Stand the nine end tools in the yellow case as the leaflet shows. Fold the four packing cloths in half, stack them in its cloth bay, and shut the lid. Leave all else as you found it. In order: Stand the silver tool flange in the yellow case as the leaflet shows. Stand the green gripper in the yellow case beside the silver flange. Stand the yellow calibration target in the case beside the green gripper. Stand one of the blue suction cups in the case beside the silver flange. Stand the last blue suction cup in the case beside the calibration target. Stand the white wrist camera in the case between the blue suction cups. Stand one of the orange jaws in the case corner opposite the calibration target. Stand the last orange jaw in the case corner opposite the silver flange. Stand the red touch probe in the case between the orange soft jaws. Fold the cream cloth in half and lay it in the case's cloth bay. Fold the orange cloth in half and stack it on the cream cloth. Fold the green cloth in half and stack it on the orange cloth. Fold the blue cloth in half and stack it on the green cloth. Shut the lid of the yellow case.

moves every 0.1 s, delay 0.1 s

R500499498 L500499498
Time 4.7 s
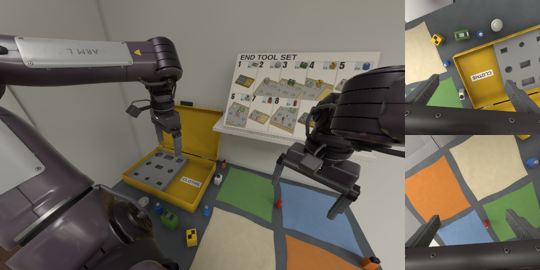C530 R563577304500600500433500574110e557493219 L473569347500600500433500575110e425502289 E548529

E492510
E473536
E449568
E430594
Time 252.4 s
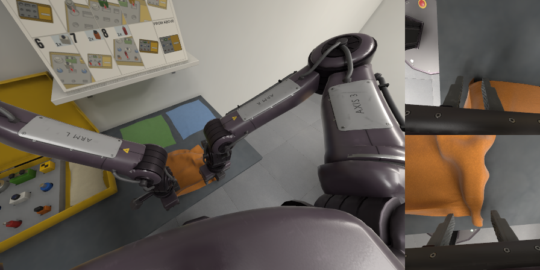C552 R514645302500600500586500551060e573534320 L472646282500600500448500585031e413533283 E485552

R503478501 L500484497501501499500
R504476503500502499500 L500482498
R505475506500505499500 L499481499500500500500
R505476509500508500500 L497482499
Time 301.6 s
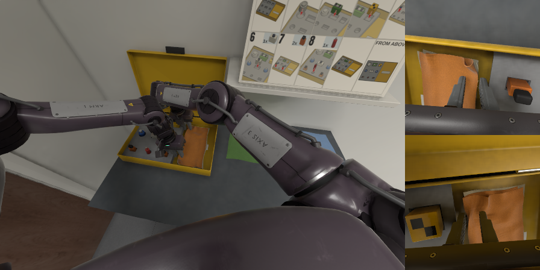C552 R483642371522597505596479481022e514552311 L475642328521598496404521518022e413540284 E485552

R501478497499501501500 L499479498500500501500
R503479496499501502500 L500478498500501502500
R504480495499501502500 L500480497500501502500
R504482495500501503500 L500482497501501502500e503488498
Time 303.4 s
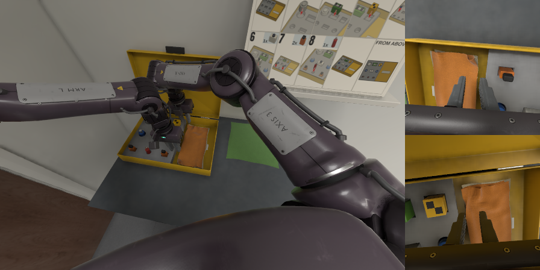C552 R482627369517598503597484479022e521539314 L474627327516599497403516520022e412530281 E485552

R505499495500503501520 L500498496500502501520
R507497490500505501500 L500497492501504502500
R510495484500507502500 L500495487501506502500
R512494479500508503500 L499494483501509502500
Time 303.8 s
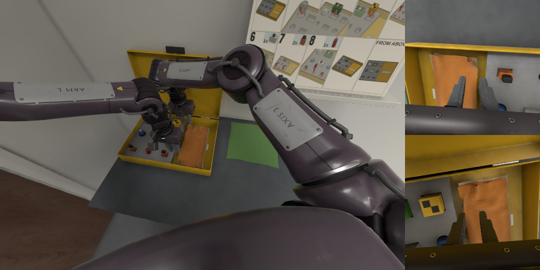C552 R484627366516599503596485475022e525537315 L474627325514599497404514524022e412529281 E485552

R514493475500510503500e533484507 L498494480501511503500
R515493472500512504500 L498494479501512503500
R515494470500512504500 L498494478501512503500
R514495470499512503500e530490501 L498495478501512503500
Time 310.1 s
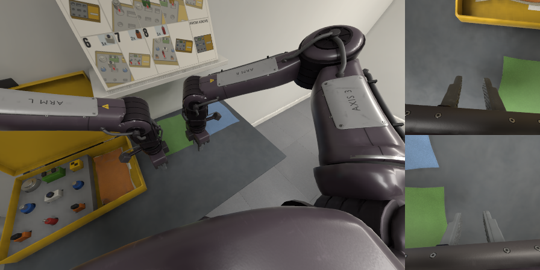C552 R497632335500600500553500415034e563532321 L460632313500600500448500585034e408523276 E485552

R487514522e477509503 L488514523501501500500
R488513522e477509502 L488513522
R488513522e477511501 L488513522e502518508
R488515521 L488515521e503521509
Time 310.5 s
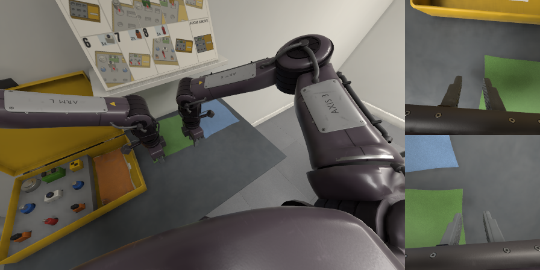C552 R492637344500600500552500415034e554536322 L455637322500600500449500586034e409528279 E485552

R489516520 L489516520e506517509
R492516515 L492516515e505518508
R495515510 L494515510e501522506
R497511505 L497511505
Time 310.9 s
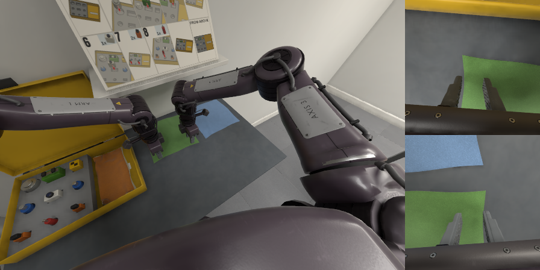C552 R487644353500600500552500415034e546541322 L450644331500600500449500586034e410535282 E485552

R499507501 L499507501
R500503499 L500503499
R501500499
hold
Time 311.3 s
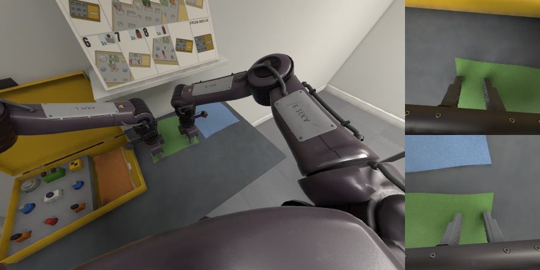C552 R486649355500600500552500415034e543544322 L449649333500600500449500586034e410539283 E485552

hold
R501501499 L500501500
R501502499 L500502499
R501502499 L501502499
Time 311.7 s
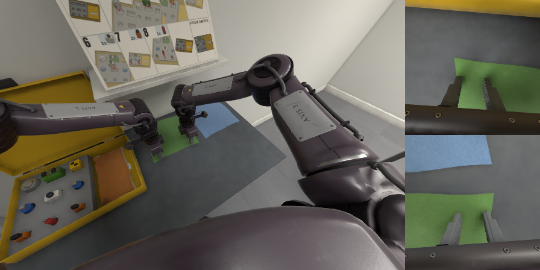C552 R486649356500600500552500415034e543544322 L449649334500600500448500586034e410540283 E485552

L501501499
R501501498 L501501497
R502501496 L502501496
R503501494 L504501494
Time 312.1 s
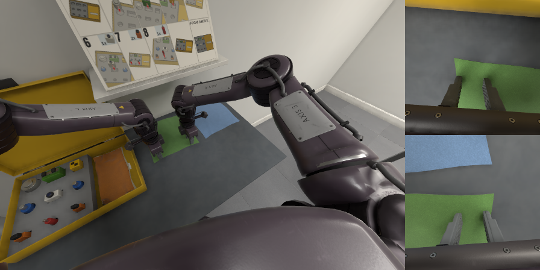C552 R486650356500600500552500415034e543544322 L449650333500600501448500586034e410540283 E485552

R505501492 L505501492
R506500489 L506501489
R507500488 L507501487
R507501488 L507501487
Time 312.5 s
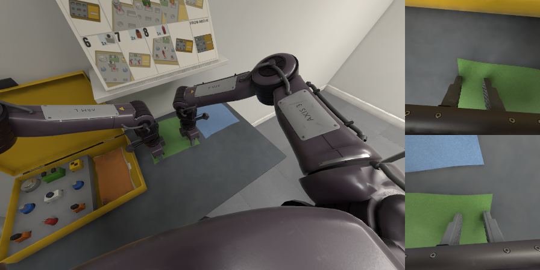C552 R487650352500600500552500415034e546544322 L451650330500600501448499586034e409540282 E485552

R507501488 L507501488
R508501488 L507501488
R507501488 L507501488
R506501490 L506501489
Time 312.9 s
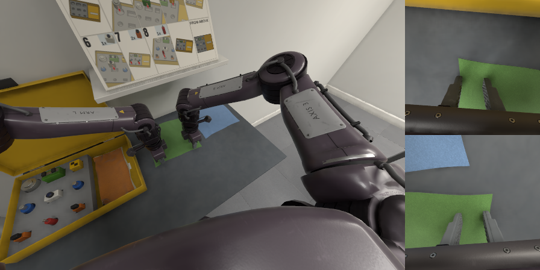C552 R490650348500600500552500415034e550543323 L453650326500600501449499586034e408540282 E485552

R505501492 L504501491
L503501494
hold
hold
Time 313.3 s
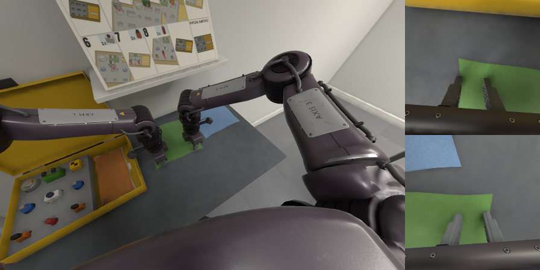C552 R491650346500600500552500415034e552543323 L454650324500600501449499586034e408540282 E485552

R503501496 L502501496
R504501494 L503501494
R505501492 L505501491
R506501490 L506501489
R508501488 L507501487
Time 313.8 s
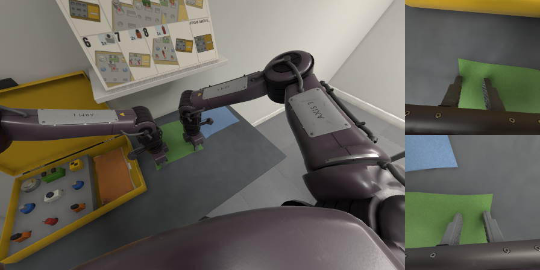C552 R492650345500600500552500414034e553542323 L455650323500600501449499586034e408540281 E485552

R508501487 L508501486e504499502
R508501486 L508501486e504499502
R509501486 L508501486
R509501486 L508501485
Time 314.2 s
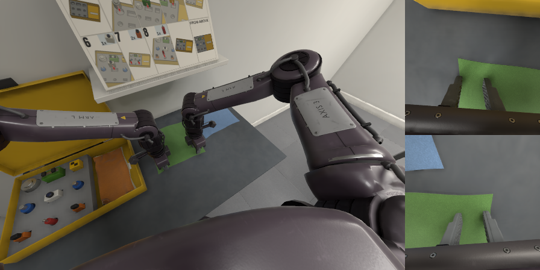C552 R494650341500600500552500414034e557542323 L458650319500600501449499586034e408539281 E485552

R508501486e506499500 L508501485
R508501486e504497499 L508501486
R508501486 L508501486
R509502486 L508501485
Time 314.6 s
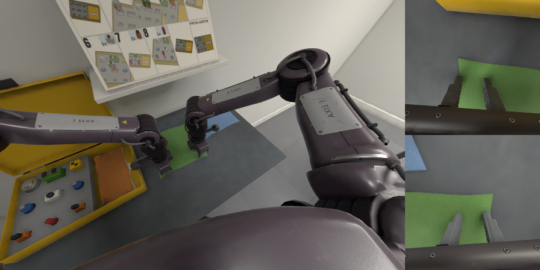C552 R498650335500600500552501415034e560541323 L461650313500600501448499586034e408539281 E485552

R509501486 L508501486
R509501486 L509501485
R508502486 L508501485
R508502486 L508501486
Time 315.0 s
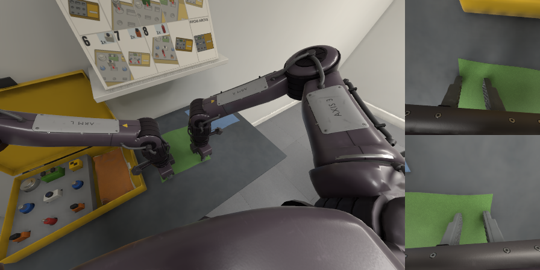C552 R501649331500600500552500414034e564540323 L464649309500600501449499586034e408539281 E485552

R509502485 L508501486
R508502487 L507501487
R507502489 L506501489
R505502492 L505501491
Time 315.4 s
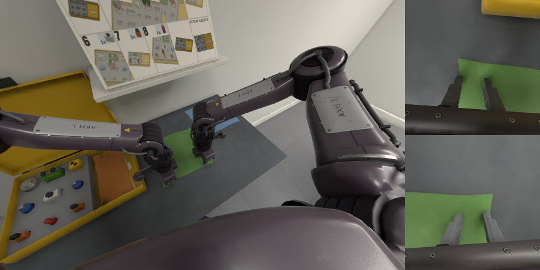C552 R504649325500600500552501414034e567540322 L467649303500600501448499586034e408540282 E485552

R504502494 L504501494
L502501496
R502501497
R502499497 L501498497e502497501
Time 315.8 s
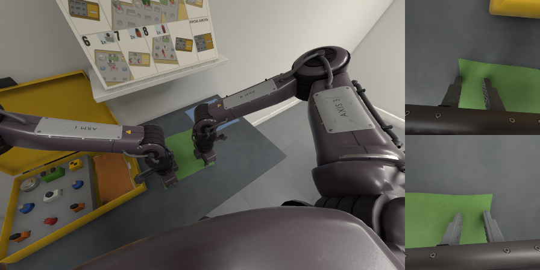C552 R505649324500600500552500414034e568540322 L468649301500600501449499586034e409540282 E485552

R502495497 L501494498
R500489500 L500489500
R498485502 L498486501
R496484504 L497484504
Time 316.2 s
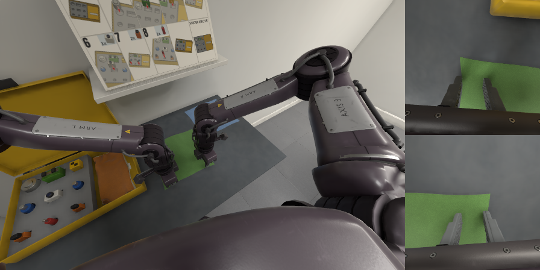C552 R505649323500600500552500415034e568539322 L468648301500600500449500586034e408539282 E485552

R496485506 L496485506
R497490504 L497490504
hold
hold
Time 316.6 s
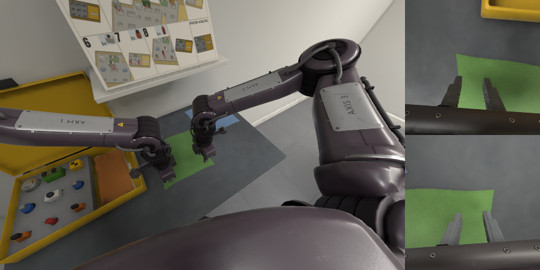C552 R504642325500600500552500414034e568536321 L467642303500600501449500586034e407536280 E485552

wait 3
L500500499
hold
hold
R499498503500501500506 L498499503500500500506
R497496507 L495498507
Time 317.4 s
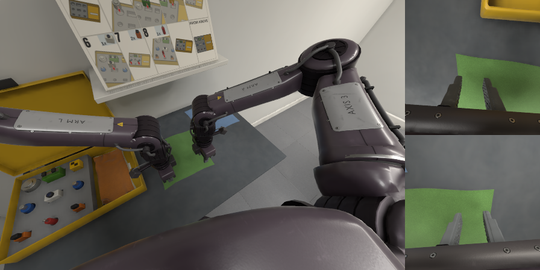C552 R504642325500600500552500414034e568536321 L467642303500600500449500586034e407536280 E485552

R494495511 L492497511
R491496514501501500500 L490497515500501500500
R489497518 L488497519e503496500
R488498520500501500500e483498501 L487498522
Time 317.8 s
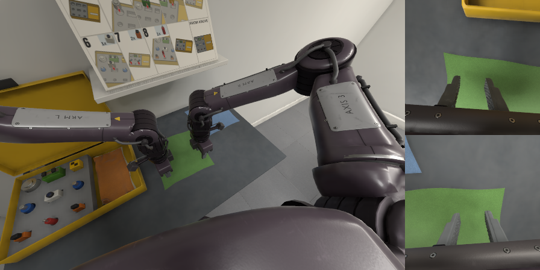C552 R501640331500600501550501414040e566536322 L463641309500600500449500586040e406535280 E485552

R487501521e481501502 L487501522500501500500
R487504521 L487504520
R490506517 L489506517
R492507513 L492507514
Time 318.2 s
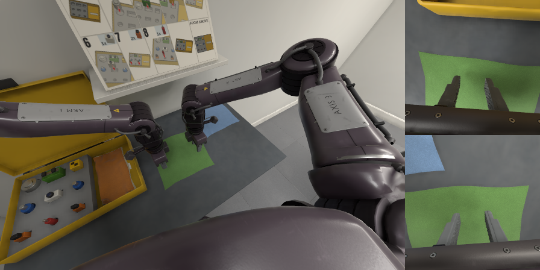C552 R496641340500600500550500413040e559537322 L458642318500600500450500587040e407534280 E485552

R494505509 L495505509
R497503505 L497503505
hold
R500500499500501500500
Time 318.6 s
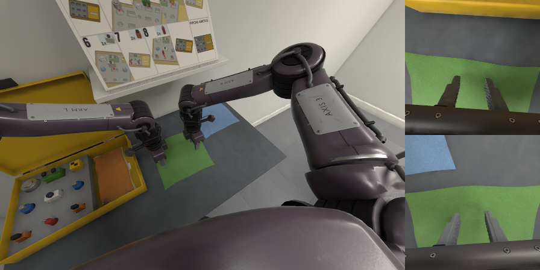C552 R493644344500600500550500413040e555539323 L455644323500600500450500587040e407536280 E485552

L500499499
hold
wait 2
R502500499 L501500499500501500500
R503501500 L502501500
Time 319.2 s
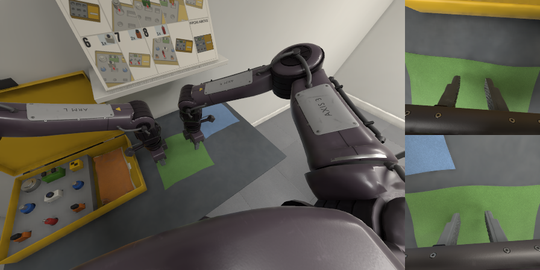C552 R493644344500600500549500413040e555539323 L455644323500600500450500587040e407536280 E485552

R503503500 L503502500
R503504499 L504503500500501500500
R504505499 L504505500
R504505499 L503506500
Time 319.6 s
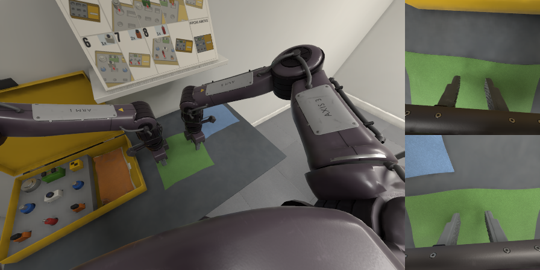C552 R494646345500600500549500413040e556540323 L456646323500600500451500587040e408537281 E485552

R502506499 L502507500
R500507499 L501507499
R500506499 L500506499
R500504499 L499504499
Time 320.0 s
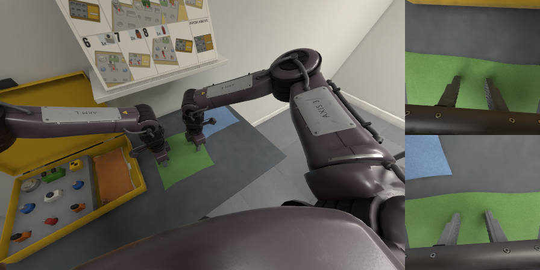C552 R495649345500600500549500413040e556541323 L457649323500600499452501587040e409539282 E485552

R500503499 L500502499
L500501499
R501500499 L501501499
hold
hold
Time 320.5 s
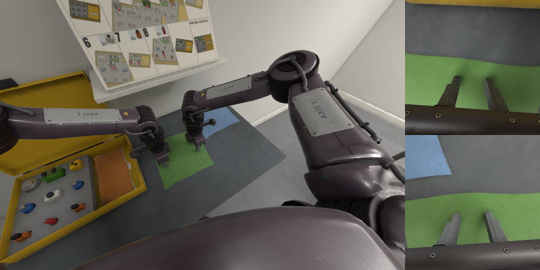C552 R495650345500600500549500413040e555542323 L457650324500600500451500587040e409540283 E485552

hold
R500500499500500500494 L501501499500500500494
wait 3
L500501499
hold
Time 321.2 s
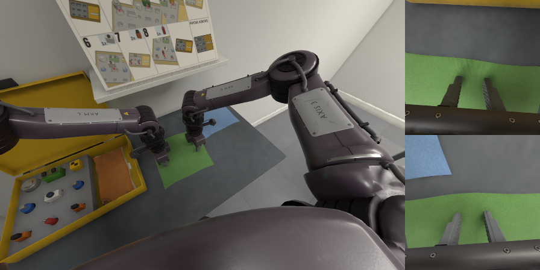C552 R494650345500600500549500413035e555543323 L457650324500600500451500587035e410540283 E485552

R501500499500500500495 L500501499500500500495
hold
R501500499500500500495 L500501499500500500494
hold
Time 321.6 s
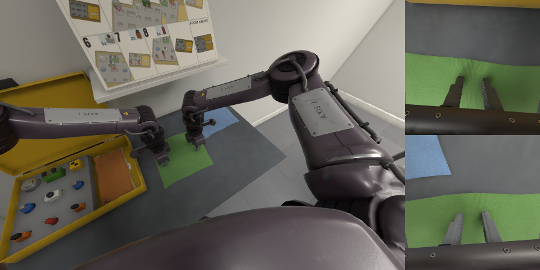C552 R494650345500600500549500413030e555543323 L457650324500600500451500587030e410540283 E485552

R500500500500500500494 L501501499500500500495
hold
hold
R500500499501500500495 L500501498500500500494
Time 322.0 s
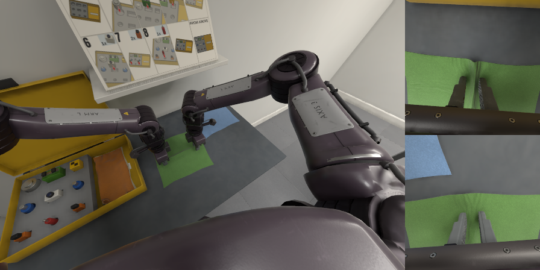C552 R495650345500600500549500413019e555543323 L457650324500600500451500587020e410540283 E485552

hold
R501500499500500500500 L500501499
hold
R500501499500500500496 L500501499500500500495
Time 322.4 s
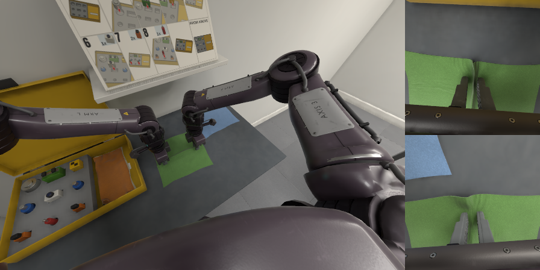C552 R494650345500600500549500413014e555542323 L457650324500600500451500587015e409540283 E485552

hold
R500500499500500500497
hold
R501501499500500500495 L500501498500500500495
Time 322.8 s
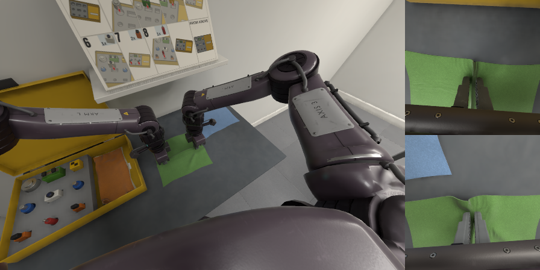C552 R494650345500600500549500413007e555543323 L457650324500600500451500587010e410540283 E485552

L500501498500500500495
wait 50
R501499499 L501499498
R501497498 L501497498
R500494498500501499500 L500494498
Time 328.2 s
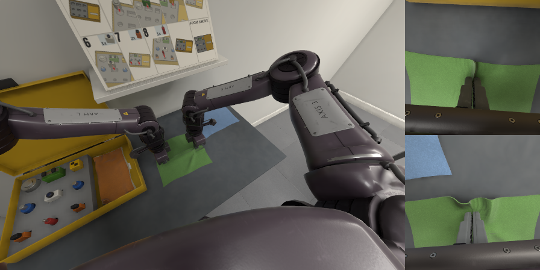C552 R494650345500600500549501413002e556542323 L457650324500600500451500587002e409540283 E485552

R500491499 L500491498
R500489499500500500500 L500490498
R501489498 L501489498
R501489497e499493499 L501488497
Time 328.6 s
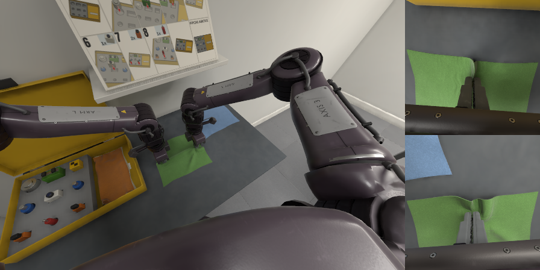C552 R495647344500600500548500412002e556541323 L457647323500600500451500587002e409538282 E485552

R501488497e499493499 L501488497
R501488498e500494499 L501489498
R501489498 L501489498
R501491498 L501490498
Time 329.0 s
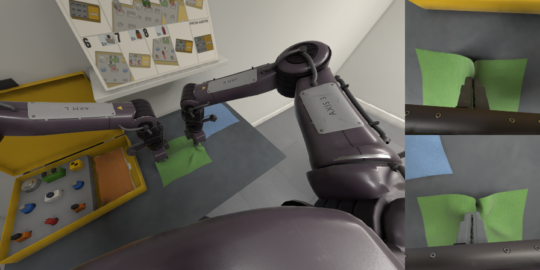C552 R495642344500600500548500413002e557537322 L457643323500600500451500587002e408536281 E485552

R501492498 L501492498
R501494498 L501495498
R501496498 L500496498
L500498499
